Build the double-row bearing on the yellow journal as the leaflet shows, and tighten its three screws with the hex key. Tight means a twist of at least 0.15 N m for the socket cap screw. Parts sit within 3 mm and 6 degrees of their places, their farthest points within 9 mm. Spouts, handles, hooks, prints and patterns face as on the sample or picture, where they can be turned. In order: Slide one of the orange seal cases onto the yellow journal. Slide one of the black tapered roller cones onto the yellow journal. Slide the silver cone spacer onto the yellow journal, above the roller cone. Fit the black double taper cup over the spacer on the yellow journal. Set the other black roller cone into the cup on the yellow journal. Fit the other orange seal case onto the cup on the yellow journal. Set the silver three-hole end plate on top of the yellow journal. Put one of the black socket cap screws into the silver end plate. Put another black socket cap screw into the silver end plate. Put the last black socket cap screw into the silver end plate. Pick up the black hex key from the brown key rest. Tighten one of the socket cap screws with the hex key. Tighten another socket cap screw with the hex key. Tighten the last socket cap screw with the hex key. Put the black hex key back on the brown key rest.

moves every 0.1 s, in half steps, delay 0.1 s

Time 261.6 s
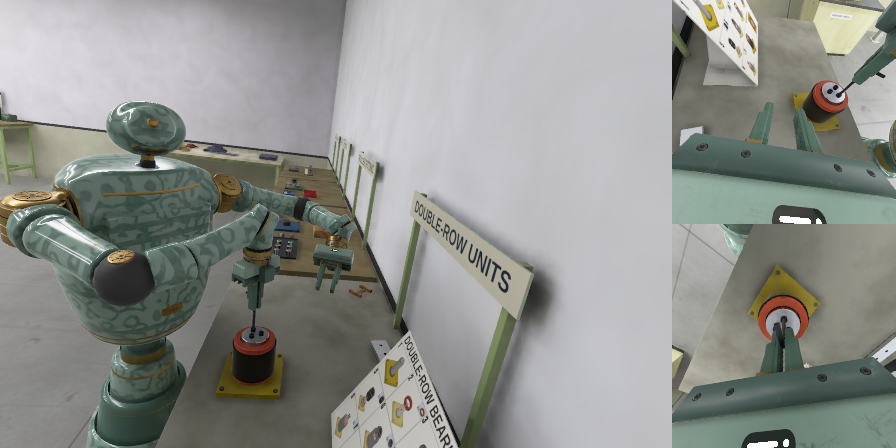C517 R466615440500600499558500582005e423572384 L510610462486558419402501518029e480583569

hold
hold
hold
R500500500500546498500
R498500500500590498500
R500500500502610498500e498462494
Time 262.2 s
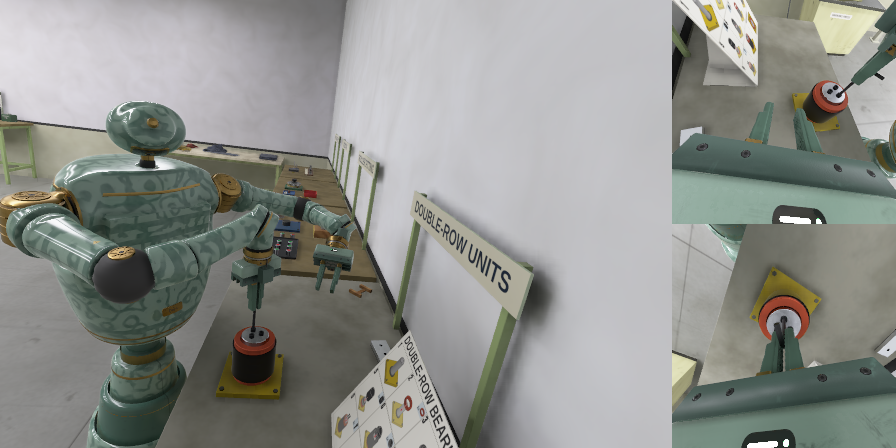C517 R466616440500600499580500560005e423568383 L510610462486558419402501518029e480583569

R500500500502612500500
R500498500500612500500
R500498500500612500500
R498498502500612500500e498458504
R498498500500612500500
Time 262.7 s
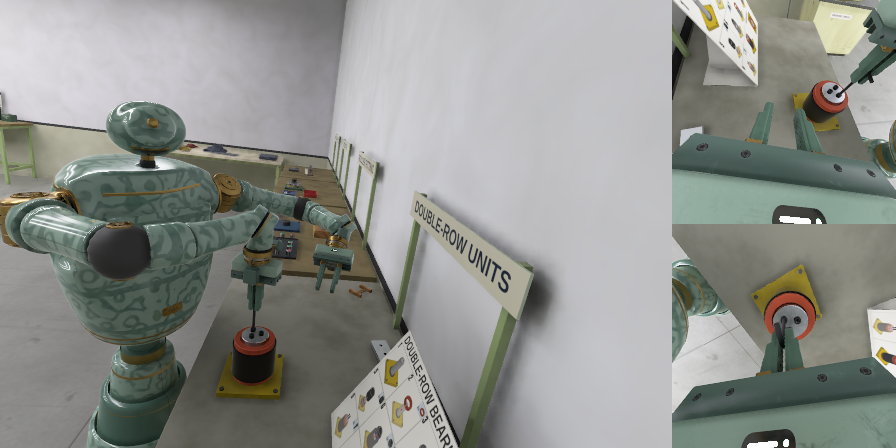C517 R466616440500600500596500472005e422559383 L510610462486557419402501518029e480583569

R498498500500612500500
R500500500500612500500
R500500500500612500500
R498498500500612500500
R498498500500612500500
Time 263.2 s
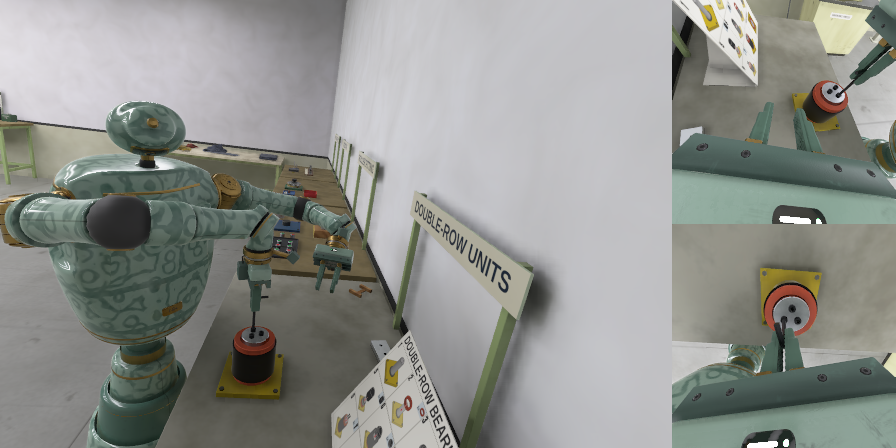C517 R466616440500600499517499401005e421546386 L510610462486558419402501518029e480583569

R498498500500610500500
R498500500500610498500
R498500500500612498500
R498500500502612500500
R500500500502608500500
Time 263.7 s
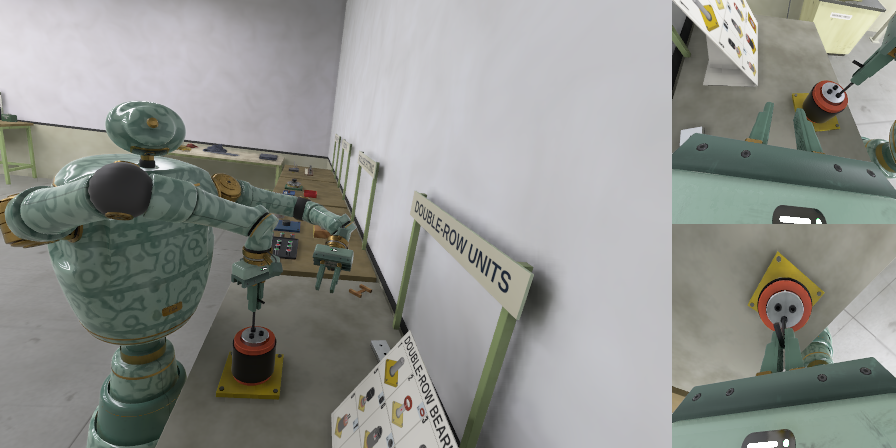C517 R466616440501600499426500433005e419534391 L510610462486558419402501518029e480583569

R500500500500464500500
hold
hold
hold
hold
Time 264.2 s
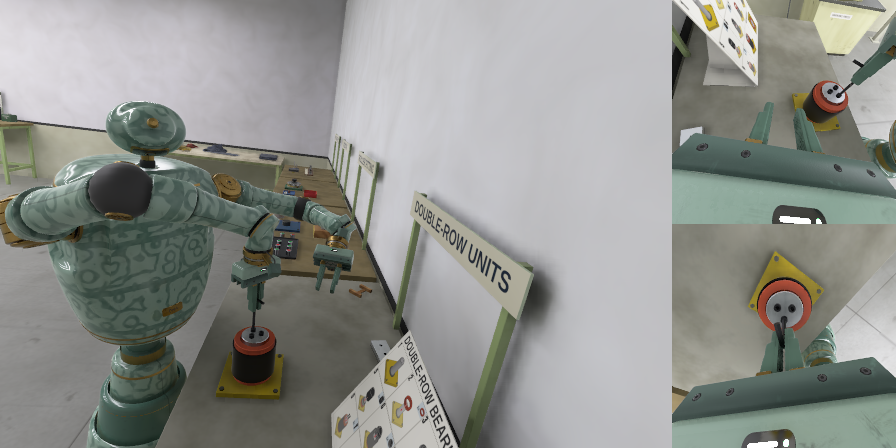C517 R466616440500600500437500423005e420536390 L510610462486558419402501518029e480583569

R500500500498514500500
R500500500500530500500
R500500500500538498500
R498500500500536498500
R500500500500524500500
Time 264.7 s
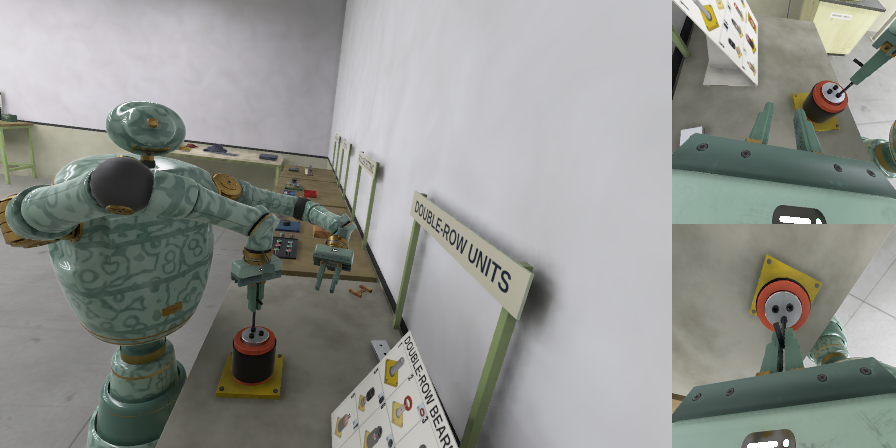C517 R466616440501600499421500439005e419534392 L510610462486558419402501518029e480583569

R500500502500512500500
hold
hold
R500500500502494498500
R500496500502488498500
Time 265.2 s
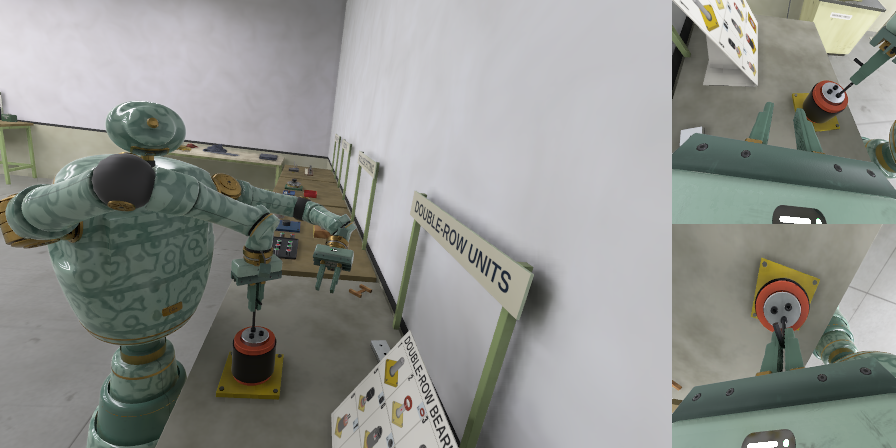C517 R466616440500600499419500441005e419533392 L510610462486558419402501518029e480583569

R500480502502488498500
R502464502502490496500
R516462498508484490500
R530470492512478486500
R542486491516474484500
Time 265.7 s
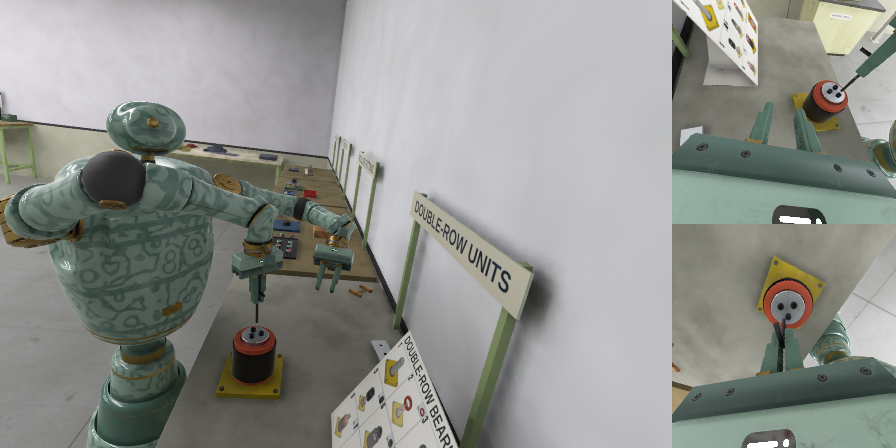C517 R470609439507600505428508431005e417533388 L510610462486557419402501518029e480583569

R548500491518472484500
R548508491518472484500
R546510491520472484500 L498500498
R546510491520472486500 L492502488
R546512491520472488500 L486506472
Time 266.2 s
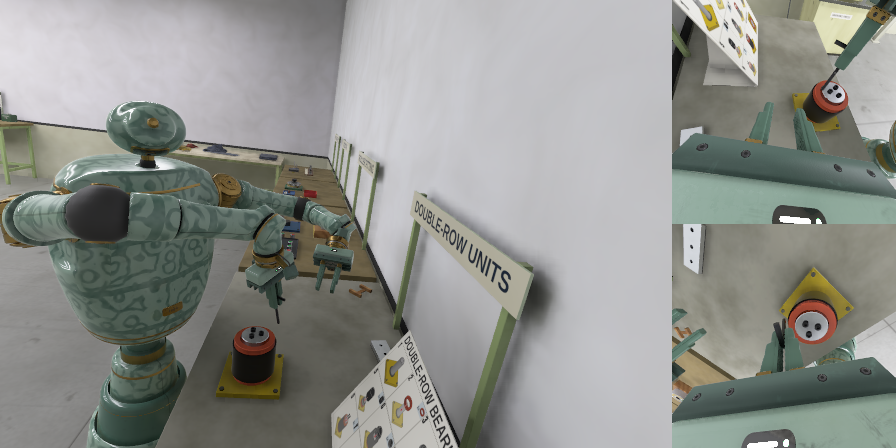C517 R482611437516596525451529418005e417547379 L509610461486557419402501518029e481583568

R544512491520472488500 L479512454
R544512491522474488500 L473516440
R542510491522474490500 L471516432
R542510493522472492500 L471518434
R538508493520474492500 L475514448
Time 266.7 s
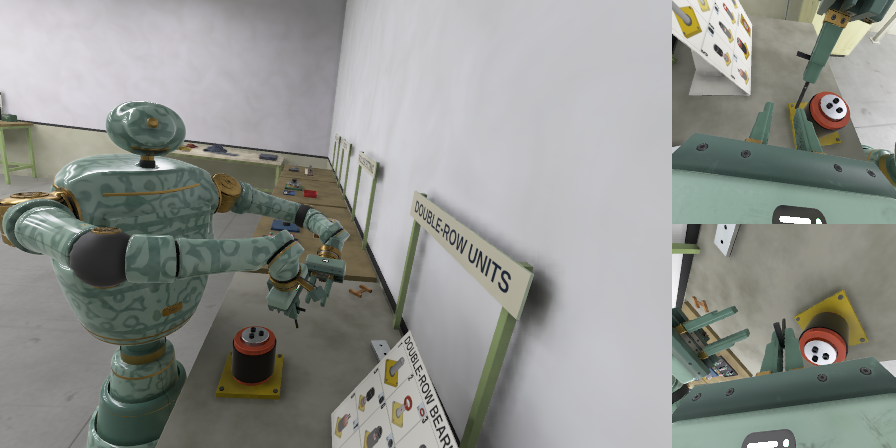C517 R494614434514587547475549417005e420563379 L503614446485558420402501518029e485589558

R532506495518478494500 L483508466
R518500496512488496500 L490502482
hold
hold
hold
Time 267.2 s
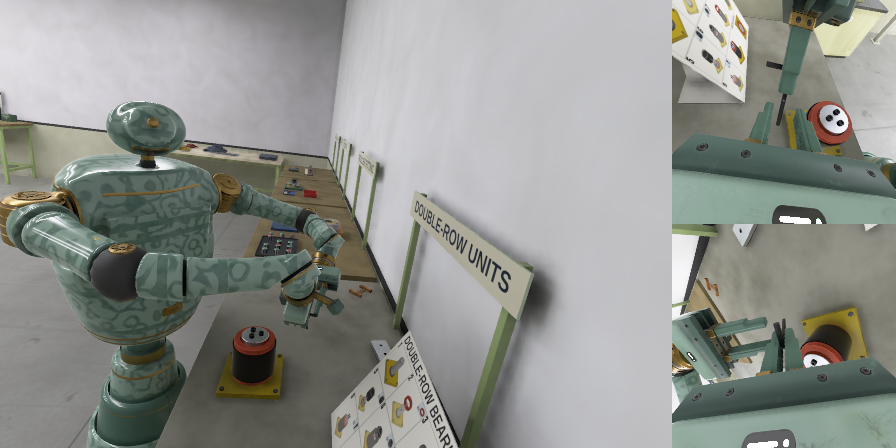C517 R498615434511582556485557419005e422569383 L500615441486557419402501518029e486591554

R500500500 L498506490
L496514478500498500500
L496518474
L496516476500498498500
L498508486
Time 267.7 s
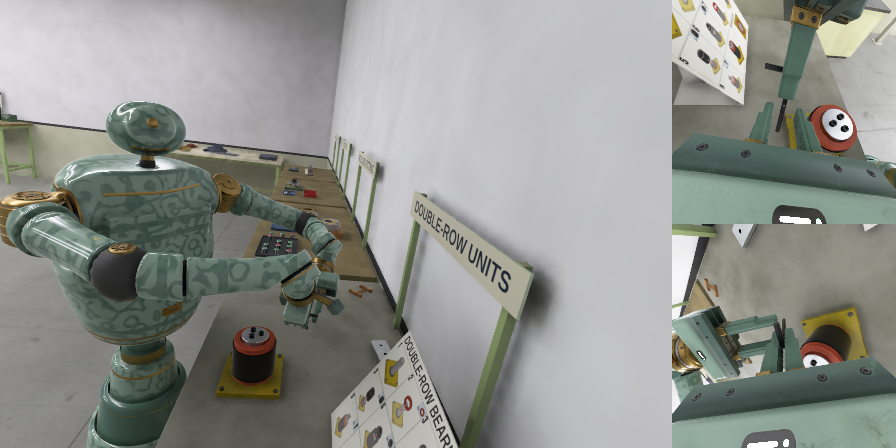C517 R499615433511582556485557419005e422569383 L500619436487558419402501517029e487593550

L498502494
hold
hold
L500498502500500500470
hold
hold
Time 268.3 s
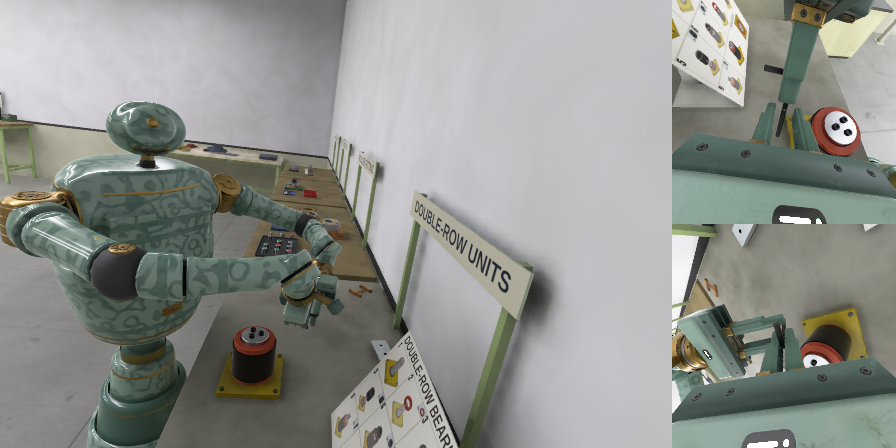C517 R499615434511582556485557419005e422569383 L500619435487558419402502517009e487593549

hold
hold
hold
R498498500500500500530
hold
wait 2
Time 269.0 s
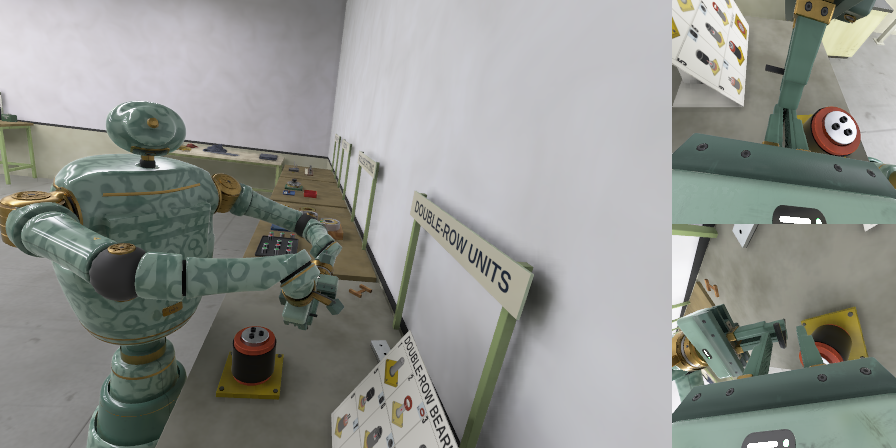C517 R498615433512582556485557419035e422569382 L500619435487558419402502517005e487593549

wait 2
R498484490
R494468480
R493450468
R491442460
R493446464e494482488
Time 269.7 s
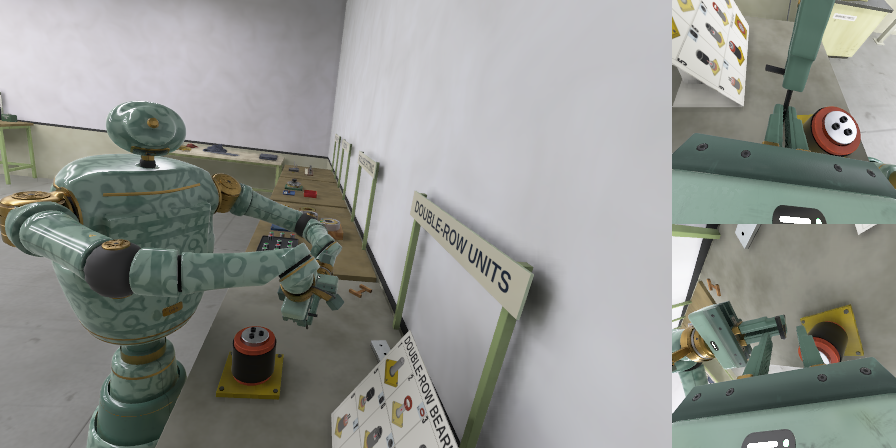C517 R498607429512582556485557419035e420564379 L500619435487558419402502517005e487593549

R492460474e498492492 L500500502500498500500
R496478486e502498498 L508506518504490500500
L517512536508478500500
L525516552510470498500
L527518560512466498500
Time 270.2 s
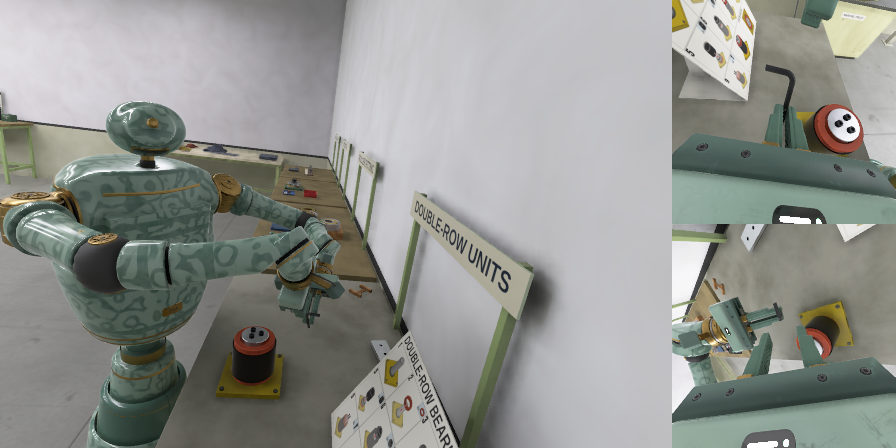C517 R497600424511582556485557419035e420563378 L502621440495560420400501507005e486591555

L529518562514464500500
L529518562514462502500
L529520562514462502500
L529520564514464502500
L529518564514464504500
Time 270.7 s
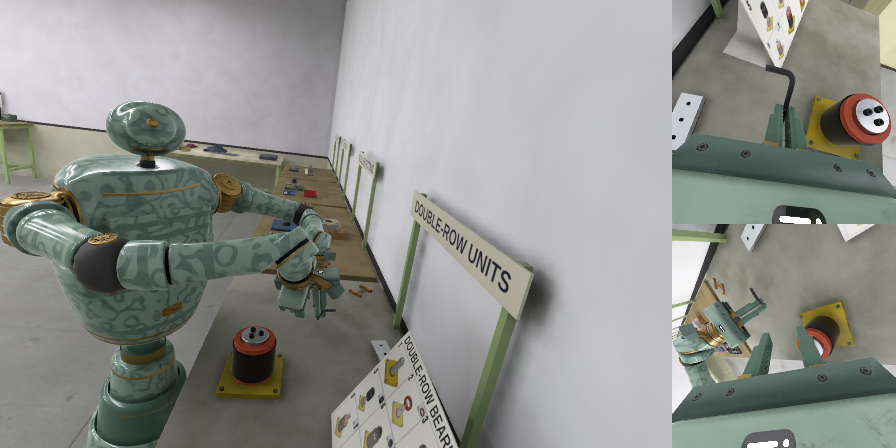C517 R497600424511582556485557419035e420563378 L510626457520569431403502474005e481586566

L527518564512464506500
L527518564512462506500
L527518564512462506500
L527518566512464508500
L525518564512464508500
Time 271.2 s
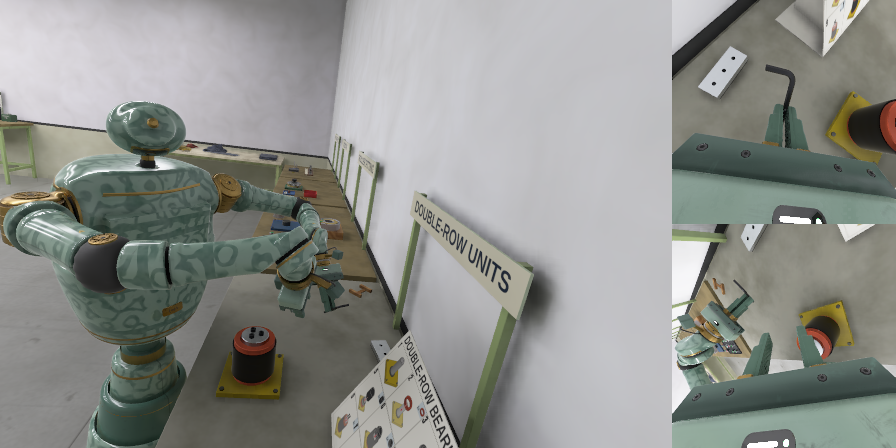C517 R497600424511582556485557419035e420563378 L518631474536577448417501444005e478583572

L523518564512464508500
L523520566510464508500
L523520566508464510500
L523518564508464512500
L523516564508464512500
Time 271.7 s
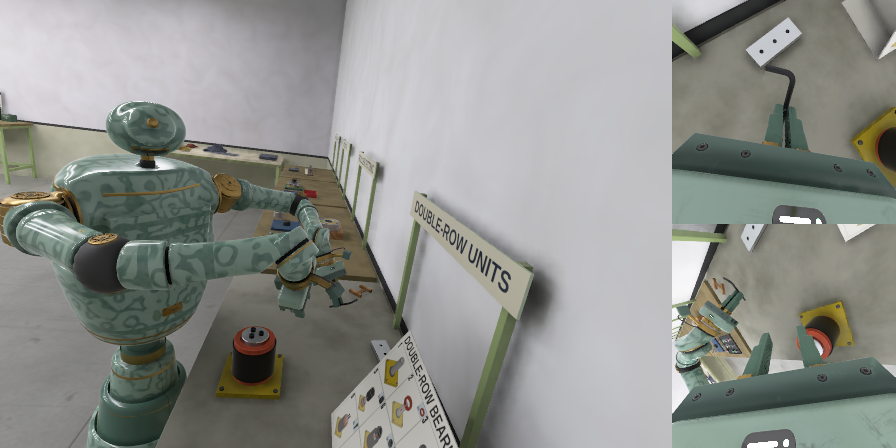C517 R497600424511582556485557419035e420563378 L524636491543585468440500420005e475580576

L523516564508464510500
L521518566508462512500
L521518566506462512500
L521516564504464512500
L519516562504464512500
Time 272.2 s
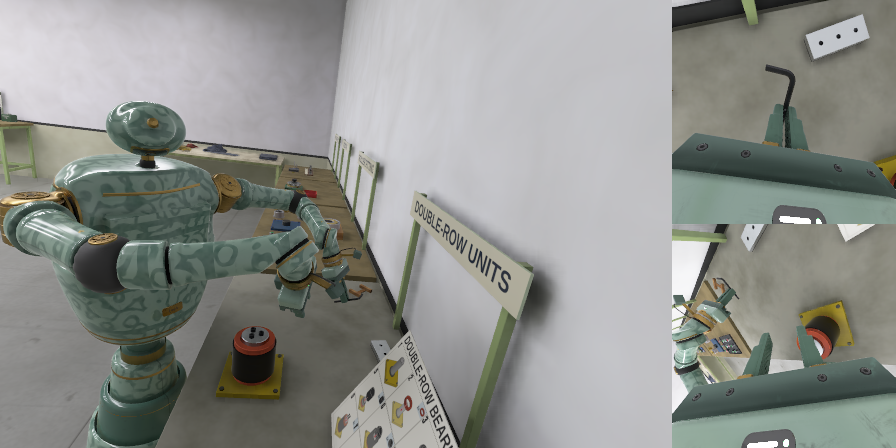C517 R497600424511582556485557419035e420563378 L531641508541591487470500405005e474579578

L519518562504464514500
L519518562502464514500
L519516562500464514500
L519516564500464512500
L519516562500464512500
